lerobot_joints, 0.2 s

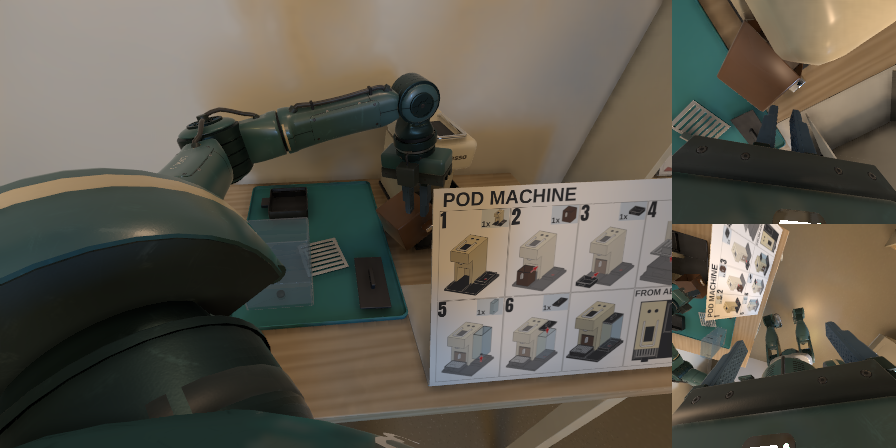R joints 152 3 -123 48 -27 115 -139, 411 -64 552, 0 0 -100, 0 -100 0, 110. L joints 66 60 -59 93 82 -90 47, 505 332 133, 13 -14 -98, 29 -94 17, 18. Torso joints 351. Base. Head 50 41. Camera 83 65 507, 48 58 -66, 77 -64 0
{"right_j1.pos": 152.1, "right_j2.pos": 3.0, "right_j3.pos": -123.2, "right_j4.pos": 48.2, "right_j5.pos": -27.4, "right_j6.pos": 115.2, "right_j7.pos": -139.4, "right_grip.pos": 100, "left_j1.pos": 66.5, "left_j2.pos": 59.7, "left_j3.pos": -59.4, "left_j4.pos": 93.1, "left_j5.pos": 82.1, "left_j6.pos": -90.0, "left_j7.pos": 47.1, "left_grip.pos": 17, "t1.pos": 351.4, "forward.pos": 0.0, "left.pos": 0.0, "turn_left.pos": 0.0, "pan.pos": 50.4, "tilt.pos": 41.2}

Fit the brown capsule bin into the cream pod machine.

{"right_j1.pos": 152.2, "right_j2.pos": 3.0, "right_j3.pos": -123.2, "right_j4.pos": 48.2, "right_j5.pos": -27.4, "right_j6.pos": 115.1, "right_j7.pos": -139.4, "right_grip.pos": 100, "left_j1.pos": 65.7, "left_j2.pos": 61.3, "left_j3.pos": -59.1, "left_j4.pos": 93.1, "left_j5.pos": 82.2, "left_j6.pos": -88.5, "left_j7.pos": 40.8, "left_grip.pos": 53, "t1.pos": 351.4, "forward.pos": 0.1, "left.pos": 0.0, "turn_left.pos": 0.0, "pan.pos": 50.4, "tilt.pos": 41.2}
